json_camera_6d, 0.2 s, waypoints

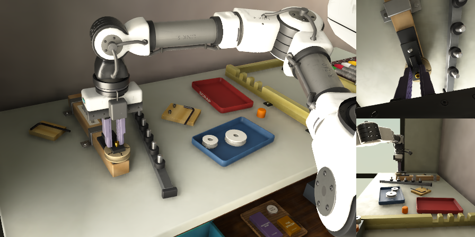R -137 45 718, -6 84 53, 89 -19 41, 15. Camera 505, 6 -85 -52
{"arm": {"position": [-0.137, 0.045, 0.718], "rotation": [-0.448, -0.500, 0.741, 0.892, -0.192, 0.410], "gripper": 0.015}}

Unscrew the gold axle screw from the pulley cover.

{"arm": {"position": [-0.136, 0.041, 0.725], "rotation": [-0.534, -0.480, 0.696, 0.842, -0.235, 0.485], "gripper": 0.014}}
